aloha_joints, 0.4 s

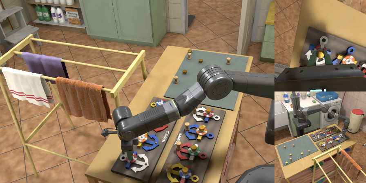R joints -39 77 23 0 79 14, 685 431 67, 0 0 -100, 44 -90 0, 24. Torso joints 537. Base. Camera 199 1127 1109, 39 -67 -64, -90 -41 -12
[-0.689, 1.352, 0.410, 0.000, 1.376, 0.236, 0.22, 0.537, 0.000, 0.000, 0.000]

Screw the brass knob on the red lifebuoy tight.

[-0.689, 1.353, 0.410, -0.001, 1.377, 1.158, 0.17, 0.537, 0.000, 0.000, 0.000]
